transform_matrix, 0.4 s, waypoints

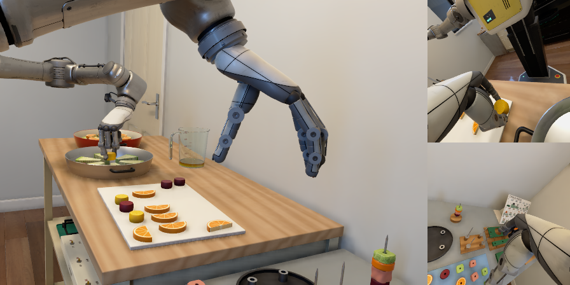R 502 -662 272, 0 0 -100, 71 -71 0, 104, tips 9 -10 133, 25 112 135, 7 113 135, -11 113 131. L 495 97 107, 1 0 -100, 71 71 0, 17, tips 15 -27 134, 16 -73 135, 7 -47 72, -11 -44 63. Base. Camera 187 -1065 385, 49 85 -19, 87 -49 7
right matrix: 0.705 0.709 0.002 0.502 0.709 -0.705 0.004 -0.662 0.004 -0.001 -1.000 0.272; gripper: 0.104; thumb: 0.009 -0.010 0.133; index: 0.025 0.112 0.135; middle: 0.007 0.113 0.135; ring: -0.011 0.113 0.131
left matrix: -0.707 0.707 0.007 0.495 0.707 0.707 0.000 0.097 -0.006 0.005 -1.000 0.107; gripper: 0.017; thumb: 0.015 -0.027 0.134; index: 0.016 -0.073 0.135; middle: 0.007 -0.047 0.072; ring: -0.011 -0.044 0.063
base: 0.000 0.000 0.000

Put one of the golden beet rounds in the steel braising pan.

right matrix: 0.706 0.709 0.001 0.502 0.709 -0.706 0.003 -0.663 0.003 -0.002 -1.000 0.272
left matrix: -0.819 0.573 0.001 0.502 0.573 0.819 0.002 0.188 0.000 0.002 -1.000 0.102; gripper: 0.002; thumb: 0.015 -0.038 0.131; index: 0.017 -0.063 0.133; middle: 0.007 -0.048 0.068; ring: -0.011 -0.046 0.060
